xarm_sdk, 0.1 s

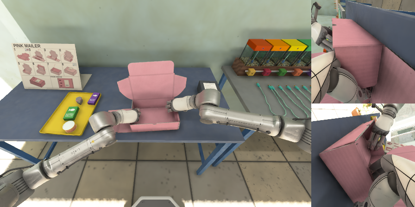R 609 -116 52, 55 3 -83, -5 100 1, 38, tips 14 24 134, 25 79 135, 6 77 135, -11 77 132. L 593 128 24, 77 2 -63, -2 100 0, 0, tips 17 -41 134, 23 -57 135, 6 -57 135, -12 -56 131. Base. Head 0 48. Camera 132 -1 630, 67 0 -74, 0 -100 0
right.set_servo_cartesian([609.2, -115.9, 52.1, 179.4, 33.7, -177.5])
right.set_gripper_position(312)
right.move_thumb(14.2, 23.9, 133.7)
right.move_index(25.1, 79.2, 134.7)
right.move_middle(6.1, 77.1, 134.9)
right.move_ring(-11.2, 77.2, 131.6)
left.set_servo_cartesian([593.1, 127.6, 23.9, 179.7, 50.6, -178.9])
left.set_gripper_position(0)
left.move_thumb(17.0, -41.2, 134.2)
left.move_index(23.4, -57.1, 135.3)
left.move_middle(6.2, -56.6, 135.5)
left.move_ring(-11.8, -55.8, 130.8)
base.move(0.0, 0.0, 0.0)
head.move(0.0, 47.9)

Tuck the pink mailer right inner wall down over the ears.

right.set_servo_cartesian([602.6, -115.4, 73.6, 179.4, 23.6, -177.5])
right.set_gripper_position(472)
right.move_thumb(12.2, 12.9, 133.7)
right.move_index(25.1, 90.2, 134.7)
right.move_middle(6.1, 89.1, 134.9)
right.move_ring(-11.2, 89.2, 131.7)
left.set_servo_cartesian([595.5, 129.3, 20.4, 179.7, 52.3, -179.0])
left.move_thumb(17.3, -42.0, 133.8)
left.move_index(22.4, -58.1, 135.3)
left.move_middle(6.1, -57.0, 135.3)
left.move_ring(-11.8, -57.8, 130.8)
head.move(0.2, 47.9)
